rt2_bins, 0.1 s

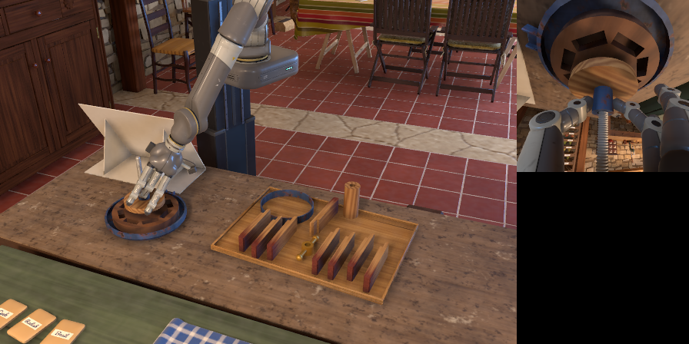R 138 -553 114, -40 -43 -81, 73 -68 1, 29, tips 0 -27 175, 30 94 177, 0 25 177, -30 95 176. Base. Camera 1410 -1296 957, -62 61 -49, 71 71 -2

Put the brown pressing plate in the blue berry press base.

0 128 128 123 128 128 128 231 128 128 128 128 128 128 128 128 128 128 128 128 128 128 128
